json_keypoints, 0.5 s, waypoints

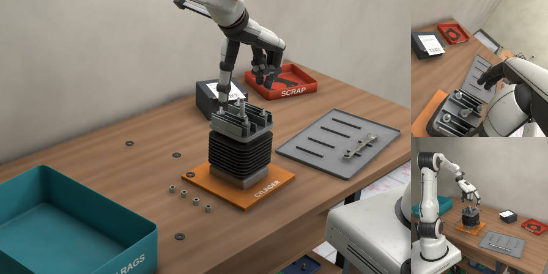R 504 182 245, 0 1 -100, 31 -95 -1, 123, tips 22 -6 177, 34 138 178, 9 138 178, -14 56 93, -30 56 84. Base. Camera -661 964 904, 75 -44 -49, -49 -87 2
{"arm": {"points": [504.4, 180.3, 365.2, 482.1, 249.3, 245.9, 526.5, 113.7, 244.5], "thumb": [21.5, -5.7, 176.7], "index": [33.9, 138.4, 177.9], "middle": [9.1, 138.2, 177.9], "ring": [-13.8, 56.2, 92.9], "little": [-30.5, 55.6, 84.4]}, "base": [0.0, 0.0, 0.000]}

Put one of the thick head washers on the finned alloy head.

{"arm": {"points": [505.1, 181.0, 371.4, 482.8, 249.1, 251.9, 526.8, 114.8, 250.8], "thumb": [21.6, -6.7, 176.7], "index": [31.9, 139.9, 177.9], "middle": [8.6, 127.7, 176.4], "ring": [-13.9, 56.6, 93.5], "little": [-30.2, 55.6, 84.5]}, "base": [-0.1, 0.0, 0.000]}
